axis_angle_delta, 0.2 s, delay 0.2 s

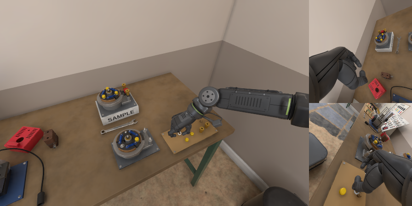R 465 -110 56, 0 1 -100, -20 98 1, 13, tips 14 21 91, 14 57 92, 5 37 62, -8 34 56, -18 32 49. L 419 432 367, 0 0 -100, -95 31 0, 4, tips 15 -27 91, 15 -51 91, 6 -36 63, -8 -34 55, -18 -33 50. Base. Camera 136 -2 545, 73 -2 -68, -3 -100 0

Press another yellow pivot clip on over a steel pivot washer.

right position: 0.7 -3.5 -1.8; rotation: -0.60 0.17 -0.79 0.7; thumb: 0.0 0.0 0.0; index: 0.0 0.0 0.0; middle: 0.0 0.0 -0.1; ring: 0.0 0.0 0.0; little: 0.0 0.0 0.0
left position: 0.0 0.0 0.0; gripper: 0.4; thumb: 0.0 0.0 0.0; index: 0.0 0.0 0.0; middle: 0.0 0.0 0.0; ring: 0.0 0.0 0.0; little: 0.0 0.0 0.0
base: 0.0 0.0 0.0
